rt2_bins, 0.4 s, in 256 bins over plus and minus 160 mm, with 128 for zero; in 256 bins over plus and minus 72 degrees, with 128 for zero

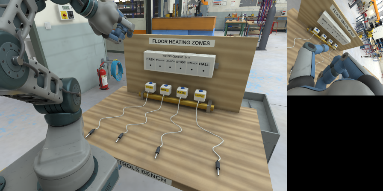R 419 -33 443, 79 -32 -53, -30 -95 14, 25, tips 0 -39 157, -23 0 97, 0 5 148, 15 0 128. Base. Camera -157 -320 516, 83 34 -45, 37 -93 -3

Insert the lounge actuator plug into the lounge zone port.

0 152 106 117 93 163 138 250 128 128 128 128 128 128 128 120 124 128 128 128 128 128 128
